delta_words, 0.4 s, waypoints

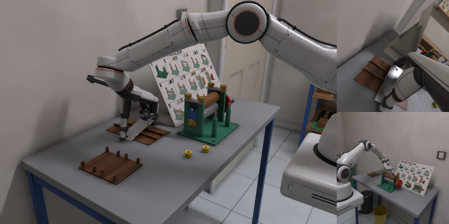R -112 473 1004, 1 100 2, 57 -2 82, 136, tips 22 -14 176, 34 149 177, 9 149 178, -14 57 93, -30 55 84. Base. Camera 496, 0 38 93, 100 -1 0

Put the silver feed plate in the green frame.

R left 2 up 1 near 1 tipaway 0t500499500i500500501m500501500r500500499l500500500 B500500500
